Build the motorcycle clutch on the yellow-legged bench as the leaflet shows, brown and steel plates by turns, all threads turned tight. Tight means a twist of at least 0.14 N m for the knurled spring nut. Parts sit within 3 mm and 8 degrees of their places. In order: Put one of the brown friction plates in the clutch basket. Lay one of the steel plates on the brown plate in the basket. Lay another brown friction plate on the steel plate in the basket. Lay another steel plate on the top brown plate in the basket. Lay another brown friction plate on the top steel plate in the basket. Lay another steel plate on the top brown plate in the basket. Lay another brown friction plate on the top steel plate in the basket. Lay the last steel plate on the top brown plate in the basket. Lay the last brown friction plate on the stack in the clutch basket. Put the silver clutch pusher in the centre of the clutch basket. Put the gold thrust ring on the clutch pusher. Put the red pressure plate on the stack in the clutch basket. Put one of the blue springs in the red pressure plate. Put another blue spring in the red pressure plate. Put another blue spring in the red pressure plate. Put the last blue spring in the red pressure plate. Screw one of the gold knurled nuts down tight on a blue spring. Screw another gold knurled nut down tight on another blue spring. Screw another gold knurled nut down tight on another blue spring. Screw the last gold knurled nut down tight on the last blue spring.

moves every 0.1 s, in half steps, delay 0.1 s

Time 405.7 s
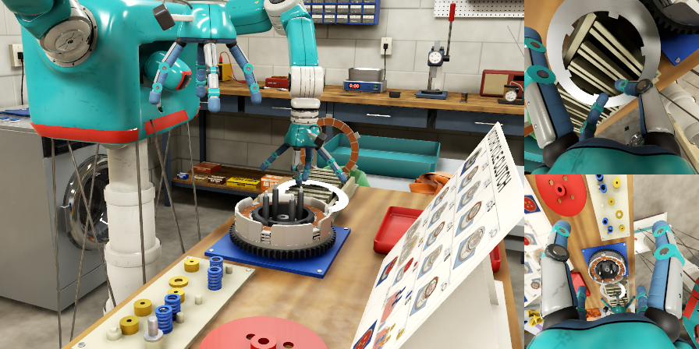C516 R481521431500600500477500597126t500427623i572500623m500572623r428500623e410460416 L525578521500600500455500411018t500515623i596500609m500484623r404500608e515486581

L494508500500504500500
L496508500
L498508500498502500500
L498508500
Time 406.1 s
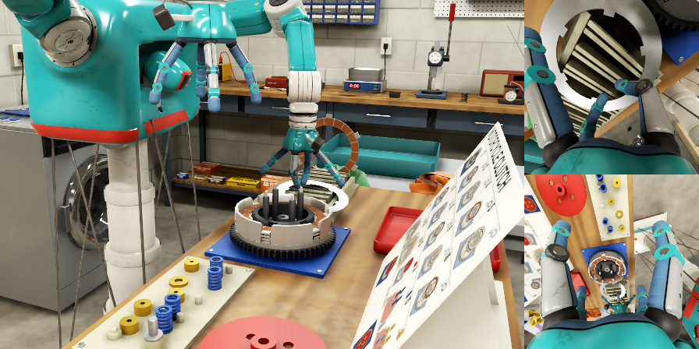C516 R481521431500600500477500597126t500427623i572500623m500572623r428500623e410460416 L524580521500600500453500412018t500515623i596500609m500484623r404500608e515487581

L498508502500500500500
L498506500
L498506500
L500506500
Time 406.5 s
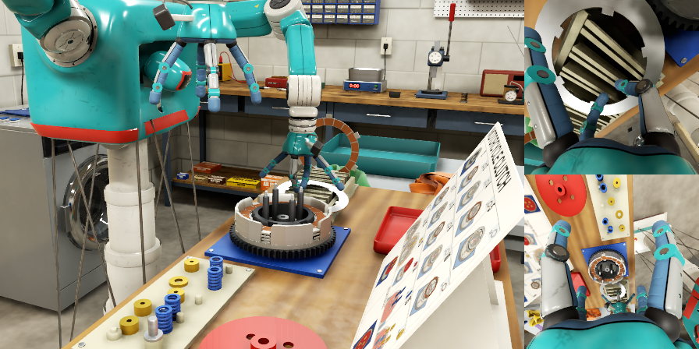C516 R481521431500600500477500597126t500427623i572500623m500572623r428500623e410460416 L524582521500600500453500412017t500515623i596500609m500485623r404500608e515489580

L498498500
L498496500
hold
hold
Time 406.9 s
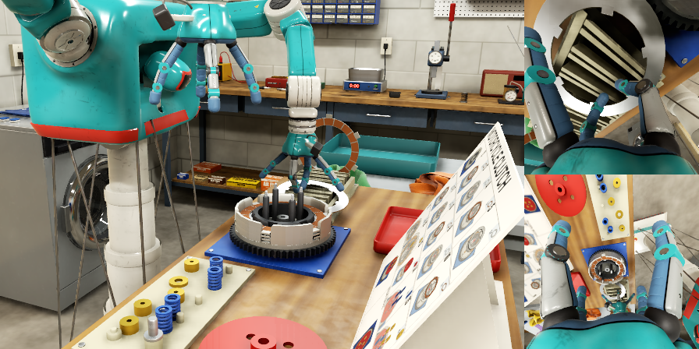C516 R481521431500600500477500597126t500427623i572500623m500572623r428500623e410460416 L524582521500600500453500412017t500515623i596500609m500485623r404500608e515489580

hold
hold
hold
L494498502
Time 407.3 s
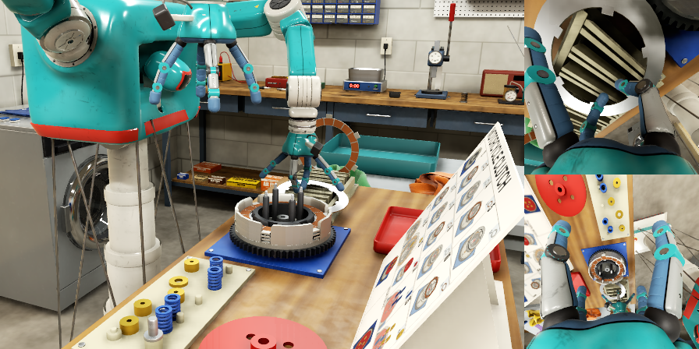C516 R481521431500600500477500597126t500427623i572500623m500572623r428500623e410460416 L524582521500600500453500412017t500515623i596500609m500485623r404500608e515489580

L486500505
L481500507
L479500510
L479500512
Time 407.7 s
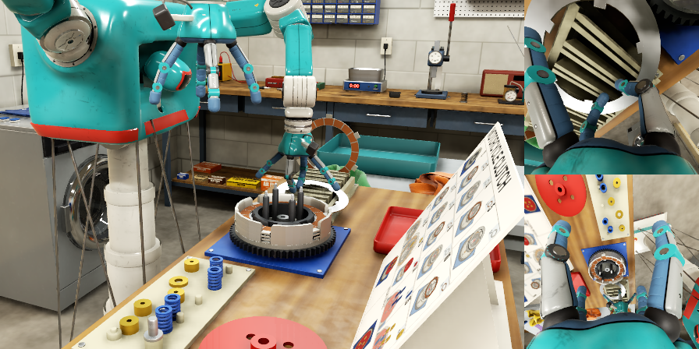C516 R481521431500600500477500597126t500427623i572500623m500572623r428500623e410460416 L521582522500600500453500412016t500515623i596500609m500486623r404500608e515487581

L481500513m500499500
L481500513
L479502514
L479500514m500498501
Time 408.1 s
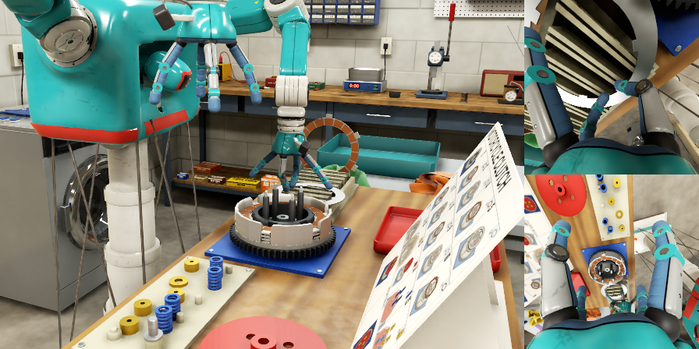C516 R481521431500600500477500597126t500427623i572500623m500572623r428500623e410460416 L517583525500600500453500412015t500514623i596500609m500486622r404500608e516485582

L479500514
L481500513t500501501
L479500514m500497502
L481502513
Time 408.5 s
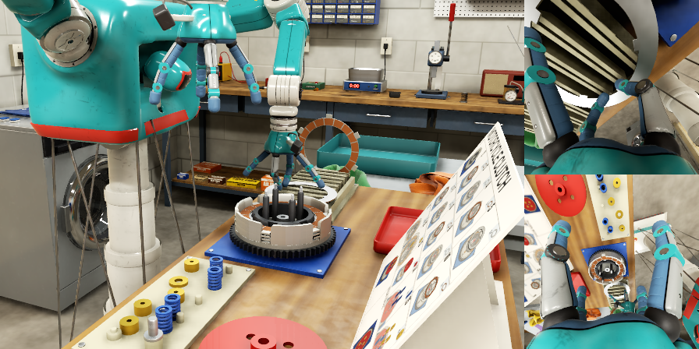C516 R481521431500600500477500597126t500427623i572500623m500572623r428500623e410460416 L513582527500600500453500412017t500516623i596500609m500486623r404500608e515482582

L483502513
L489500511
L494500506m500495502
hold
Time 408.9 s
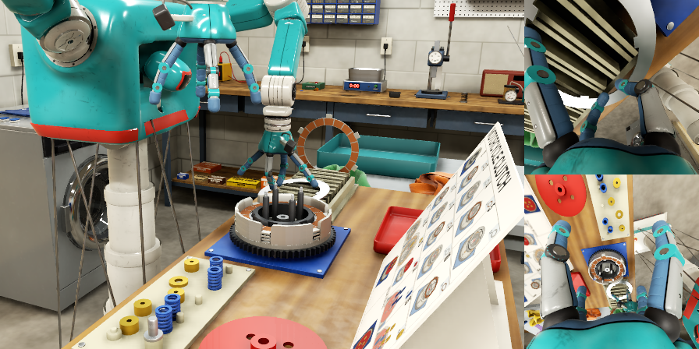C516 R481521431500600500477500597126t500427623i572500623m500572623r428500623e410460416 L511583529500600500453500412016t500516624i596500609m500486623r404500608e515481583

hold
L500496504m500496501
L503496510
L503496512
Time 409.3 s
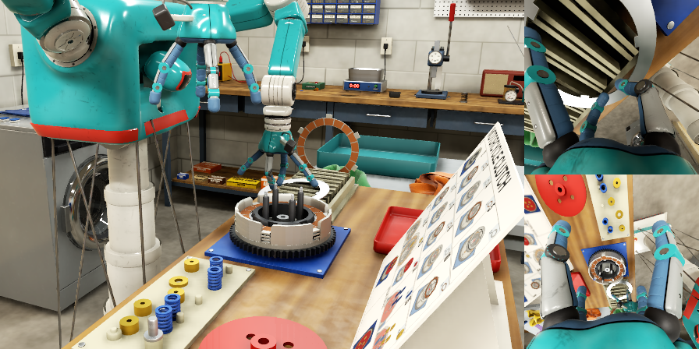C516 R481521431500600500477500597126t500427623i572500623m500572623r428500623e410460416 L511583530500600500453500412016t500516624i596500609m500486623r404500608e516481583

L503496512
L503494508m500495502
L504488504
L504476498
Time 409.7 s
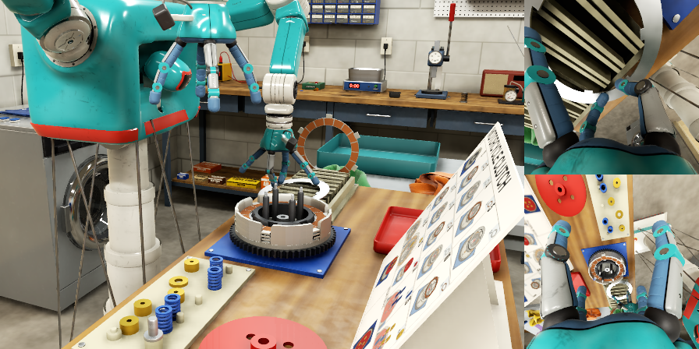C516 R481521431500600500477500597126t500427623i572500623m500572623r428500623e410460416 L512581531500600500453500412019t500516624i596500609m500483624r404500608e516480585

L502464496m500501500
L500462496
L500468498m500503499
L498482500
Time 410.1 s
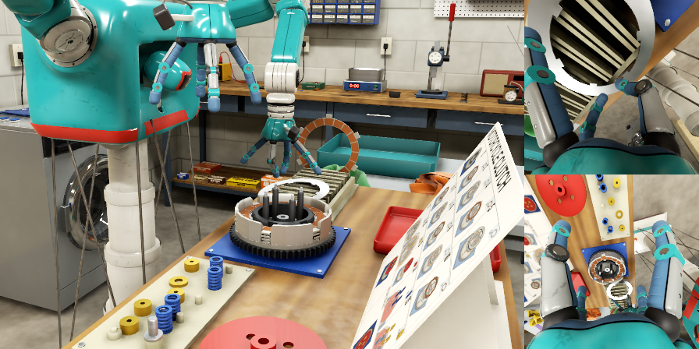C516 R481521431500600500477500597126t500427623i572500623m500572623r428500623e410460416 L513575530500600500453500412019t500516624i596500609m500483624r404500608e516476587

L498490500
hold
hold
hold
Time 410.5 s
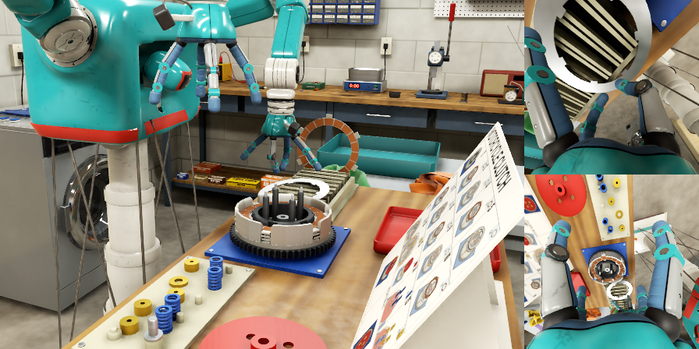C516 R481521431500600500477500597126t500427623i572500623m500572623r428500623e410460416 L513574530500600500453500412018t500516624i596500609m500484623r404500608e516475587

L498494502488500505500t500499500m500501500
L494490500477500510500
L492484503463498515500m500501500
L488480503453498520500
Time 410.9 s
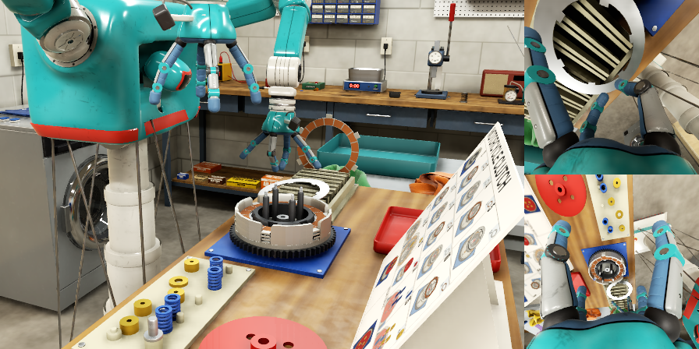C516 R481521431500600500477500597126t500427623i572500623m500572623r428500623e410460416 L512572530494598484454483413016t500515624i596500609m500485623r404500608e519475596

L486478501448500522500
L488480501447500520500
L488482499447498520500
L486482499448498522500
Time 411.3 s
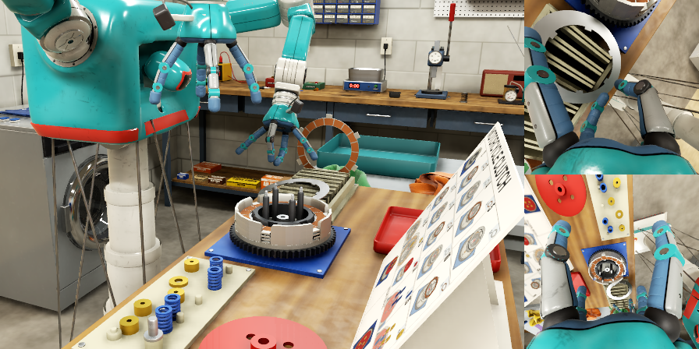C516 R481521431500600500477500597126t500427623i572500623m500572623r428500623e410460416 L509568529480582447460444428016t500515624i596500609m500485623r404500608e524484618

L486484499447496520500
L488488501449490518500
L484496503455482513500
L480502503461472509500e500490502
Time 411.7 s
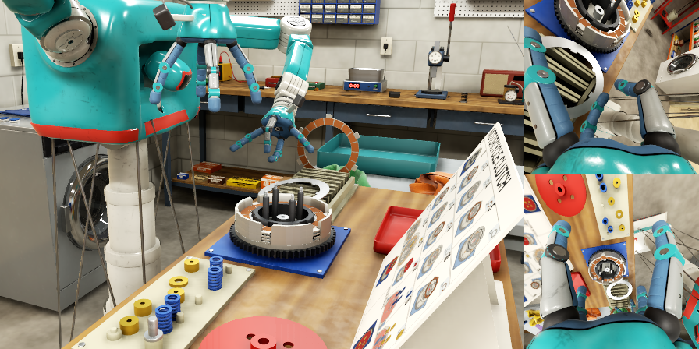C516 R481521431500600500477500597126t500427623i572500623m500572623r428500623e410460416 L506566529477554419473417451016t500515624i596500609m500485623r404500608e523503636

Re500496502 L476506504470464506500e510444449
L484512507484458501500e509462435
L489520511492452499500
L487522511494448496500
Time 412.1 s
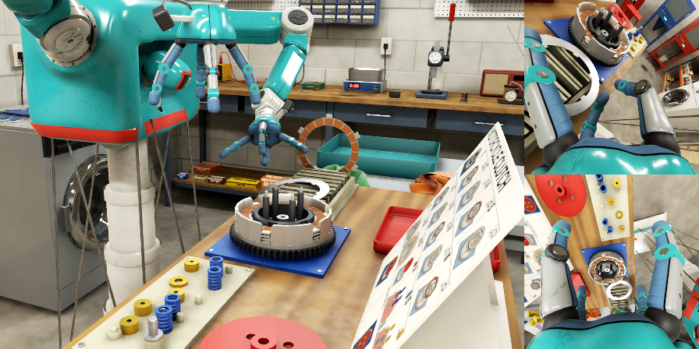C516 R481521431500600500477500597126t500427623i572500623m500572623r428500623e410459416 L502569530507540409490409459016t500515624i596500609m500485623r404500608e525496625

L483526509496444496500
L483524507496442496500e494584448
L483524507496442496500e484600447
L483524509496444496500
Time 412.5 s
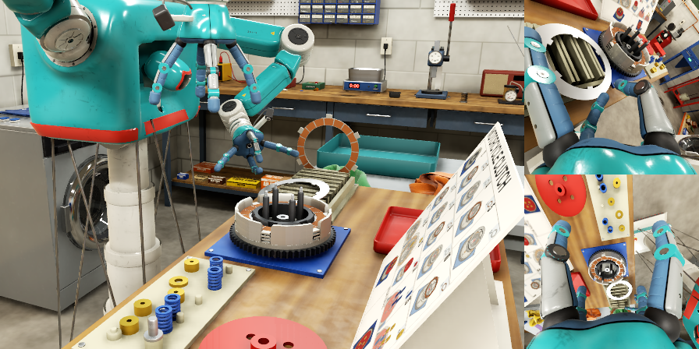C516 R481521431500600500477500597126t500427623i572500623m500572623r428500623e410459416 L500575532541537417503408460016t500515624i596500609m500485623r404500608e524513614

L483522507494444496500
L482524505494444496500
L484528503496448496500
L490532501498458496500
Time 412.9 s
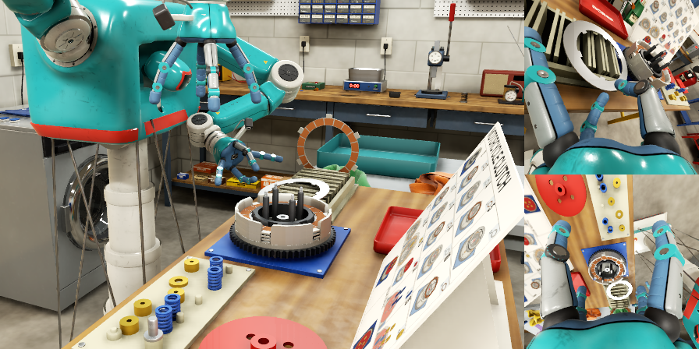C516 R481521431500600500477500597126t500427623i572500623m500572623r428500623e410459416 L497581533571534439516407467016t500515624i596500609m500485623r404500608e514537605

L496536498498468498500
L500532498498480500500
L500522498498490500500
L500510498500496500500
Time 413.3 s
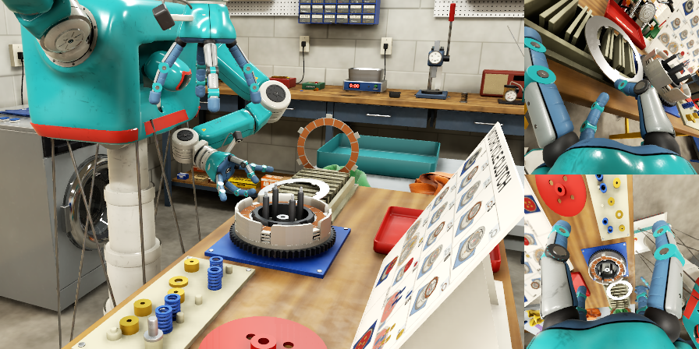C516 R481521431500600500477500597126t500427623i572500623m500572623r428500623e410459416 L497588533581533451520406471016t500515624i596500609m500485623r404500608e507547602

L500502500
hold
hold
L510498493
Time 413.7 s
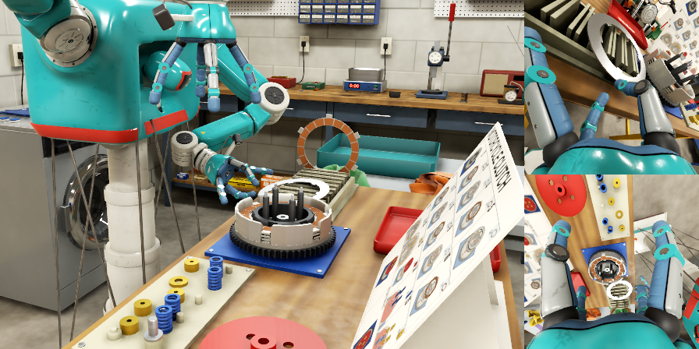C516 R481521431500600500477500597126t500427623i572500623m500572623r428500623e410459416 L497589533581533452521407471016t500515624i596500609m500485623r404500608e506547601

L519496485
L521496482e507486491
L519496485
L517496489
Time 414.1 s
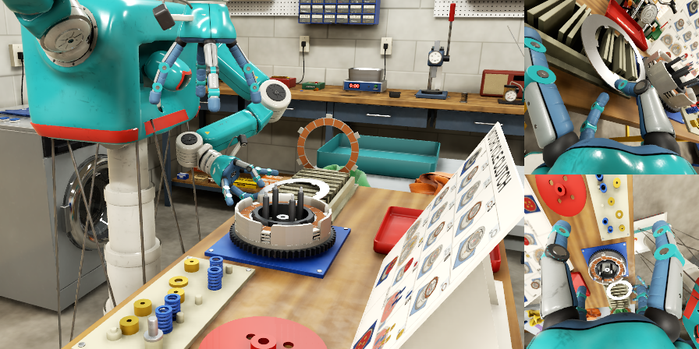C516 R481521431500600500477500597126t500427623i572500623m500572623r428500623e410459416 L502588529581533452521407471016t500515624i596500609m500485623r404500608e508545600

L515498491
L510498493
hold
hold
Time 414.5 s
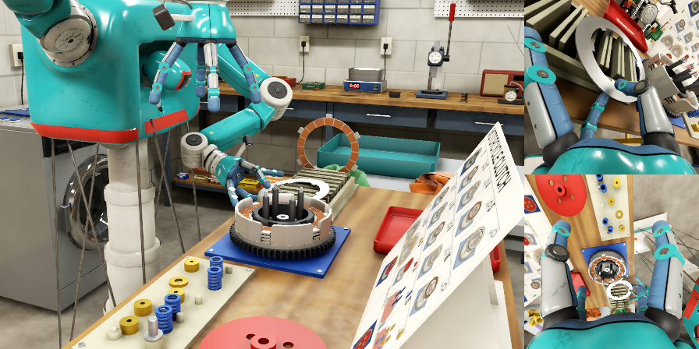C516 R481521431500600500477500597126t500427623i572500623m500572623r428500623e410459416 L504589528581533452521407471015t500515624i596500609m500486623r404500608e509544600

Lt500495500m500504500
Lt500494500m500505500
Lt500494500m500506500
Lt500495499m500506499
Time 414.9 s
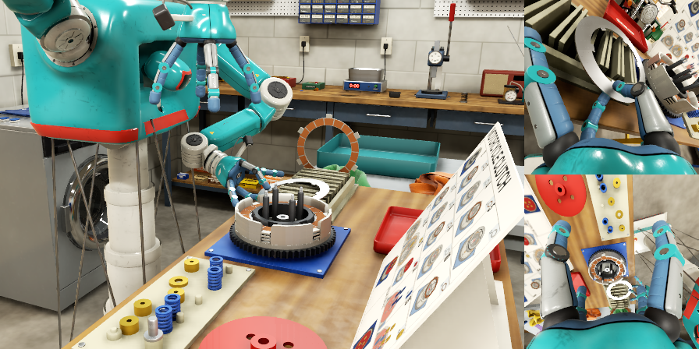C516 R481521431500600500477500597126t500427623i572500623m500572623r428500623e410459416 L504588528581533452521407471007t500510624i596500609m500490624r404500608e509544600

Lt500499499m500506500
Lm500506500
Lt500494497m500504497
Lt500485492i497500503m500516488r503500503
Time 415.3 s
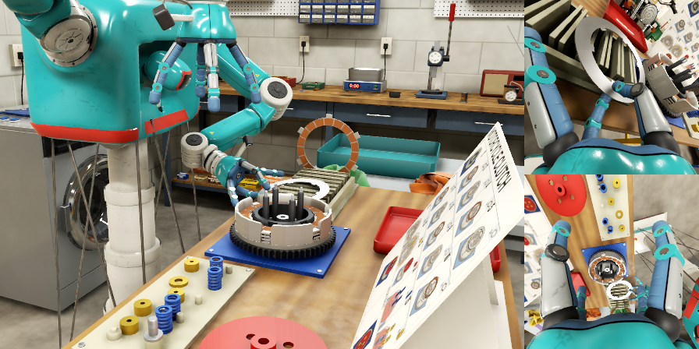C516 R481521431500600500477500597126t500427623i572500623m500572623r428500623e410459416 L504588528581533452521406471001t500510624i596500609m500495623r404500608e509544600

L498496502t500475483i495500504m500527475r505500504
L498490502496500496500t500471477i495500504m500533466r505500504
L498484502492500495500t500474479i495500504r505500504
L498478500487500493500i495500504m500534465r505500504
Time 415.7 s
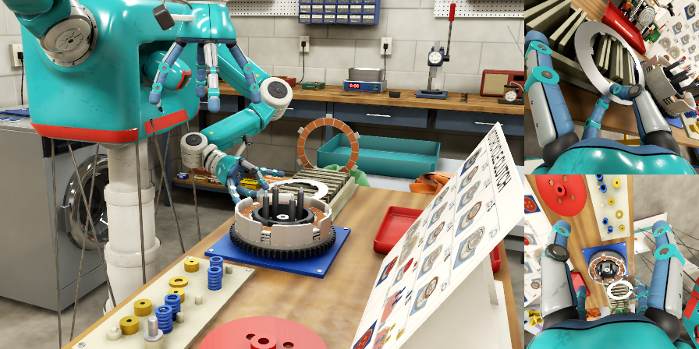C516 R481521431500600500477500597126t500427623i572500623m500572623r428500623e410459416 L504587528582530451519405474000t500505622i591500613m500496622r409500612e509544600

L498472502485502491500i494500504r505500504
L498462502483502487500i494500504r506500504e501504510
L498454500479502484500i494500504m500533466r506500504e497512518
L498446500475502484500i494500503m500533467r506500504e494520527
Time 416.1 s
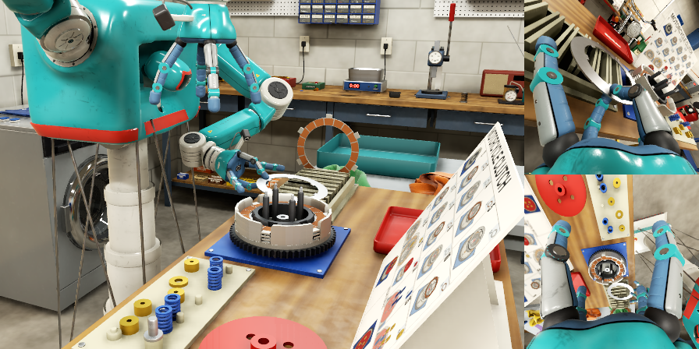C516 R481521431500600500477500597126t500427623i572500623m500572623r428500623e410459416 L504579528583515447509401487000t500506622i585500617m500497621r415500617e509545602

L498438502477502484500i494500503m500532469r506500503e493522535
L498426502483502489500e493520539
L500412500489502493500t500473478i495500502m500530471e493518539
L497402490r503500501e490518527
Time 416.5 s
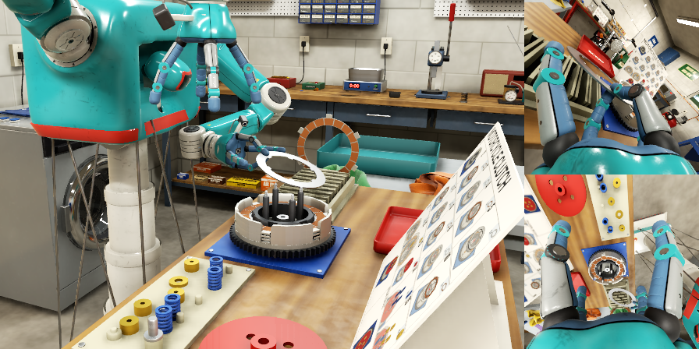C516 R481521431500600500477500597126t500427623i572500623m500572623r428500623e410459416 L504561528583501444501400500000t500507623i577500621m500497620r421500620e507549610

L498404478498506498500r504500502e492508507
L496430448500512498500
L492458420500518498500
L491480402500522498500
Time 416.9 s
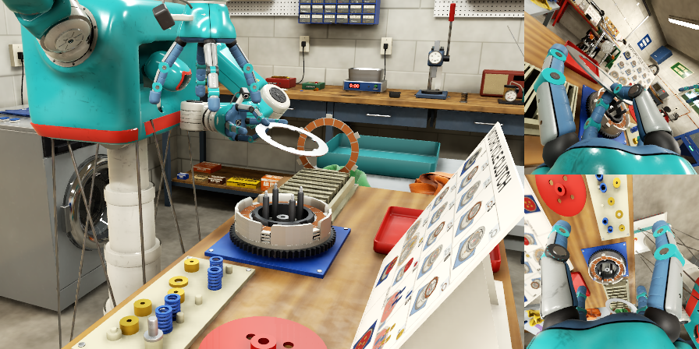C516 R481521431500600500477500597126t500427623i572500623m500572623r428500623e410459416 L503548517578501437500400500000t500507623i576500621m500497620r425500622e507548606

L491494400500522498500
L491502400498522498500
L491506404498522500500
L492520422500518500500
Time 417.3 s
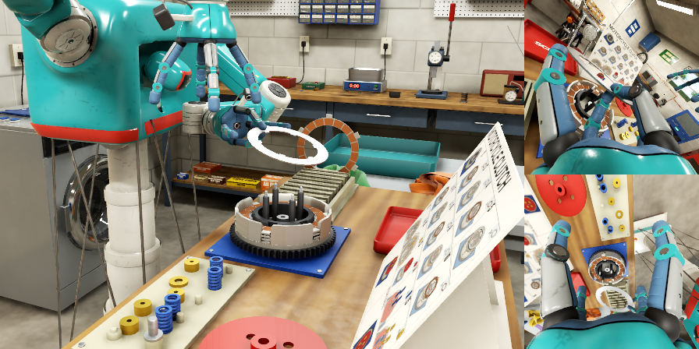C516 R481521431500600500477500597126t500427623i572500623m500572623r428500623e410459416 L501548495567500426500400500000t500507623i576500621m500497620r425500622e506545594

L494536444500514500500t500472477m500530472
L496550470
L497554490500504498500
L498546498
